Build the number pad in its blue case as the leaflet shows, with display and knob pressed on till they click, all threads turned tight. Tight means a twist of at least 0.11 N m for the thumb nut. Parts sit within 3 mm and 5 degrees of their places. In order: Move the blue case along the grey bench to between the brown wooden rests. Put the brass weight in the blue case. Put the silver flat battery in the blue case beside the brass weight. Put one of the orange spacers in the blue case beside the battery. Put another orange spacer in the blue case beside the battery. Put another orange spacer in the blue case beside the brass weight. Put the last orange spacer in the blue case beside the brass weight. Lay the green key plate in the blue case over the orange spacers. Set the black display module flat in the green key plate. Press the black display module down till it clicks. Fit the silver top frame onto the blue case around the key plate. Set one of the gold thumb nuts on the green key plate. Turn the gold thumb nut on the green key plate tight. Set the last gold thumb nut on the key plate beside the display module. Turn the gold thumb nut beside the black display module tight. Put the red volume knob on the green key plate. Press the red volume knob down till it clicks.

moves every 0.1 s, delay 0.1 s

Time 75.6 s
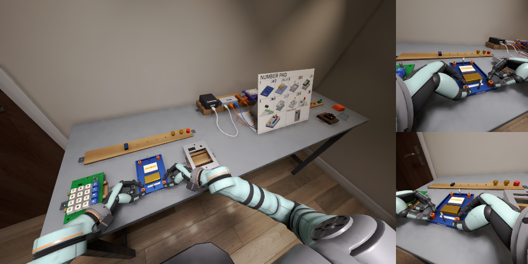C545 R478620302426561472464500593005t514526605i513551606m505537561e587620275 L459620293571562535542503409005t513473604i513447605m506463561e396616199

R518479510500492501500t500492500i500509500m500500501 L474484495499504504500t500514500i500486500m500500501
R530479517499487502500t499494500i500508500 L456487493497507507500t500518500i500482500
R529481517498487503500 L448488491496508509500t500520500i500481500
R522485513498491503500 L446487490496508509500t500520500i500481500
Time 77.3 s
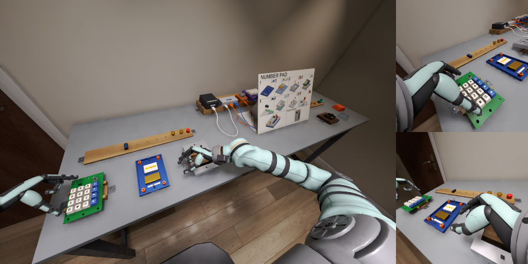C545 R493609310432557455445500584018t513518605i513561606m505537562e606594288 L412608285558581511519500402060t513511603i513413604m506463562e369559188

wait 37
L504506500
L508513500
L510516501
L509515501
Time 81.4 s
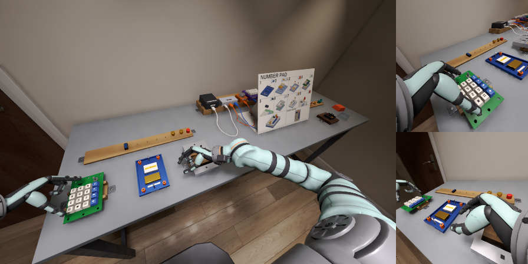C545 R493609310432557455445500584018t513518605i513561606m505537562e606594288 L414611285558581511519500402060t513511603i513413604m506463562e369561189

L507511500
R501498499 L505506500
L503502499
L502501499
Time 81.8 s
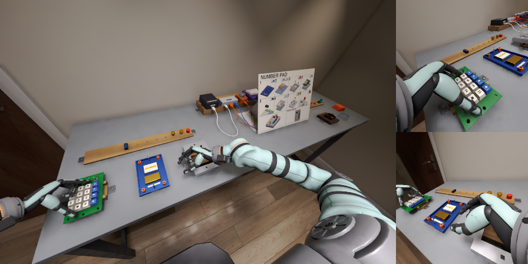C545 R493609310432558455445500584018t513518605i513561606m505537562e606594288 L417617286558581511519500402060t513511603i513413604m506463562e370567190

hold
hold
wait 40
Lt500494501i500502500
Lt500490501i500505501
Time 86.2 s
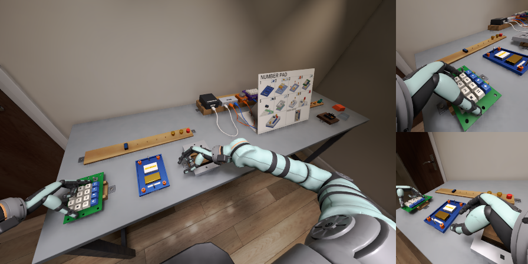C545 R493609310432557455445500584018t513518605i513561606m505537562e606594288 L417618286558581511519500402059t513510603i513413605m506463562e370568190

Li500505501
Lt500497501i500501500
Lt500491502i500507501m500500499
Lt500484502i500513502m500500497
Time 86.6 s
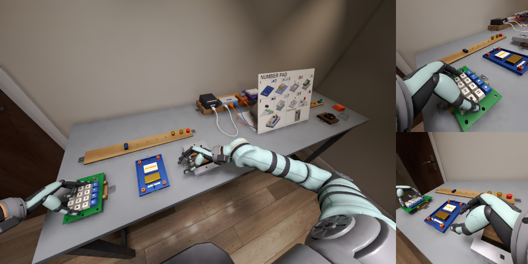C545 R493609310432557455445500584018t513518605i513561606m505537562e606594288 L417618286558581511519500402053t513506604i513417606m506463562e370568190

Lt500480502i500515502
L501495499t500480502m500500497
L501491499m500500497
L503486501
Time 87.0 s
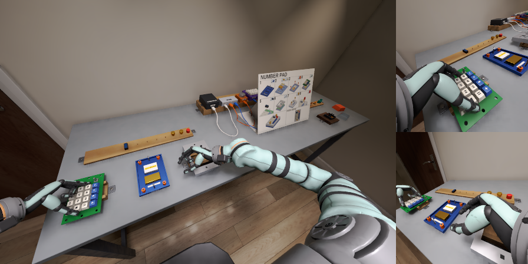C545 R493609310432557455445500584018t513518605i513561606m505537562e606594288 L417616286558581511519500402051t513506604i513420606m506463558e370567190

L507483502
L520487508m500500497
L534493516
L542495520500499500500
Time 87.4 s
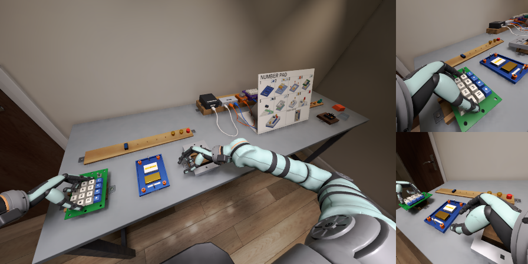C545 R493609310432558455445500584018t513518605i513561606m505537562e606594289 L426611290558581511519500402052t512506604i513420606m506463555e370571197

L544496521t502480502i500512501m500500498
L545496521
L544495520500499500500
L543495520
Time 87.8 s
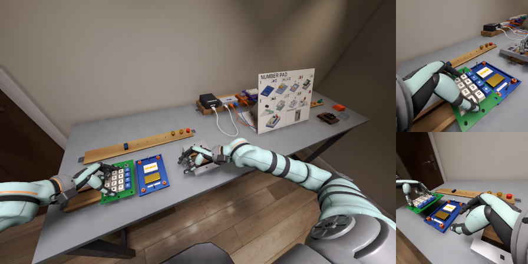C545 R493609310432558455445500584018t513518605i513561606m505537562e606594288 L445610299557581511520499402052t513506604i513420606m506463553e375584216

L543496519500499500500
L537497516
L528497512501499500500
L517499507
